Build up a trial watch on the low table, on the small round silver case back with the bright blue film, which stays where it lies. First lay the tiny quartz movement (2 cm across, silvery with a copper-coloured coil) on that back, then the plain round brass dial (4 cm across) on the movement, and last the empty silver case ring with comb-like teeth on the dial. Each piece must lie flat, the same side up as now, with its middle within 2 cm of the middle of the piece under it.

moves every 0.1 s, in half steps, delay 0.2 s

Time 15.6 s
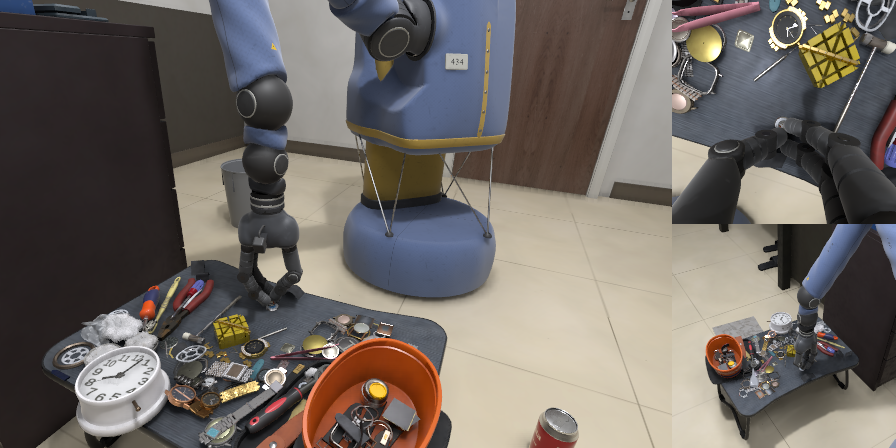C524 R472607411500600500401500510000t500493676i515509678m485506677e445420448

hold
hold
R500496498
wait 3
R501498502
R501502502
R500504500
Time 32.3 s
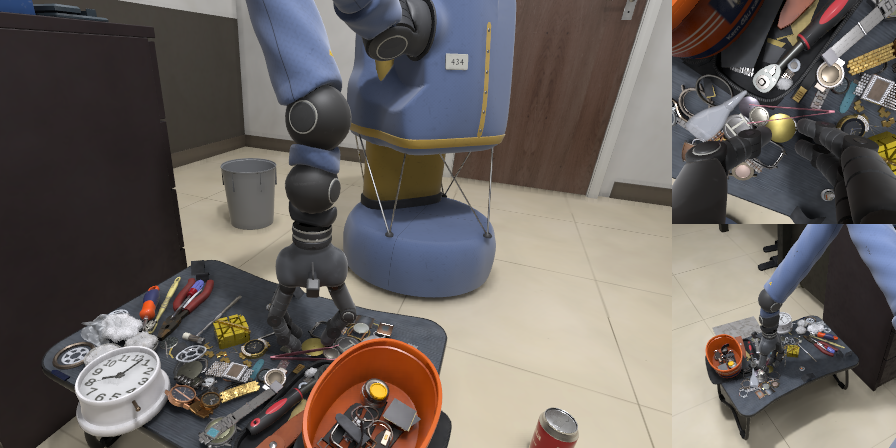C524 R493608382500600500400500498031t500472677i515526678m485526678e460428431

hold
hold
hold
hold
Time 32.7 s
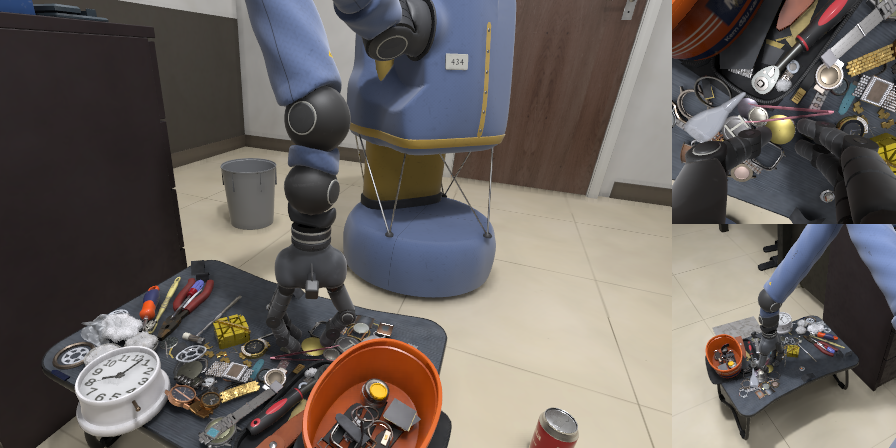C524 R493609381500600500400500498031t500473677i515526678m485526678e460428431

hold
Rt500505500i500494500m500496500
hold
Rt500505500i500494500m500496500
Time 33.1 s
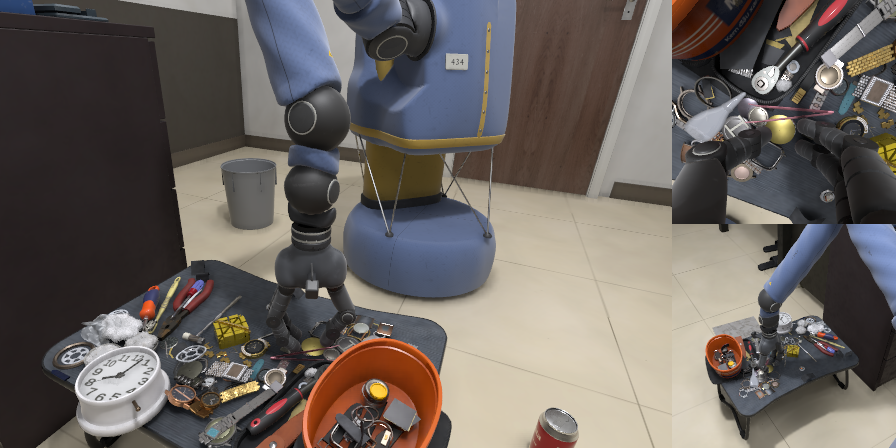C524 R493609381500600500400500498029t500473677i515525678m485525678e460428431

Rt500505500i500494500m500496500
Rt500505500i500494500m500496500
Rt500505500i500499499m500496500
Rt500500499m500495500
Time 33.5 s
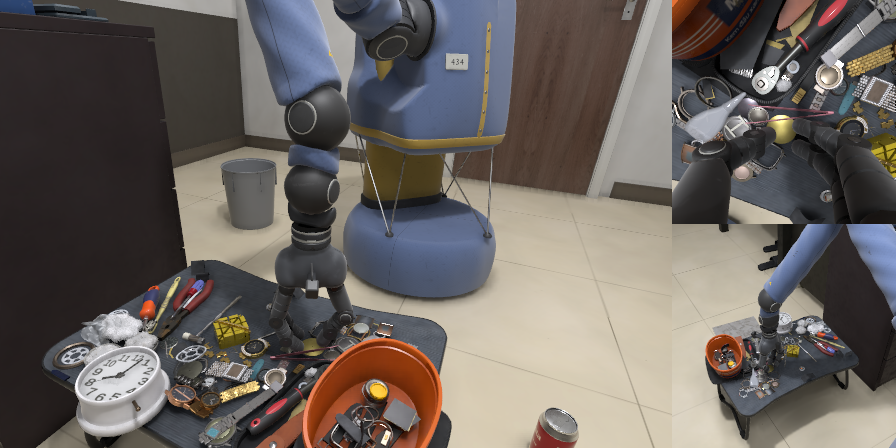C524 R493608381500600500400500498017t500480677i515519679m485520678e460428431

Rt500500499
Rm500495500
Rm500495500
Rt500499500m500495500
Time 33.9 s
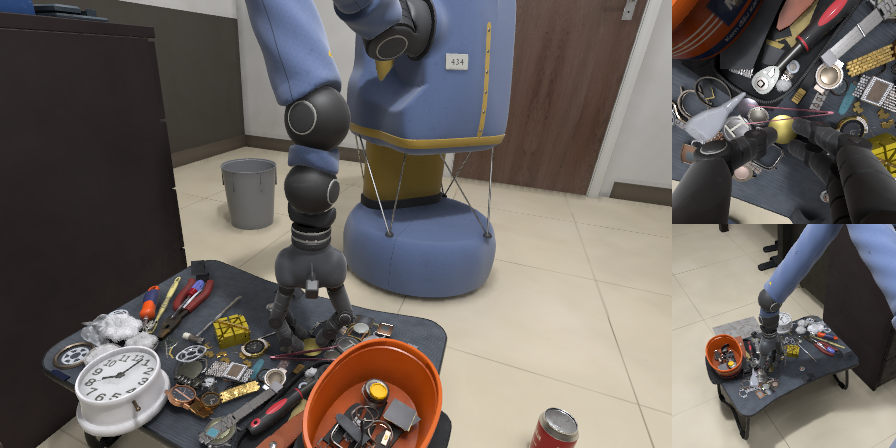C524 R493609381500600500400500498015t500480676i515520678m485515678e460428431

Rm500495500
Rm500494499
Ri500501500m500497499
Rt500503499i500498499m500497498
